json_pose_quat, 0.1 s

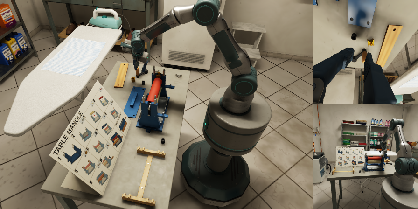R 637 -138 122, 15 -30 -94, 98 -7 17, 32. Base. Camera 320 943 919, 12 -70 -71, -98 -19 2
{"arm": {"position": [0.637, -0.138, 0.122], "rotation": [0.164, 0.729, 0.663, -0.048], "gripper": 0.032}, "base": [0.000, 0.000, 0.000]}

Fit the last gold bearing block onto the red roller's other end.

{"arm": {"position": [0.655, -0.122, 0.097], "rotation": [0.179, 0.644, 0.738, -0.091]}}
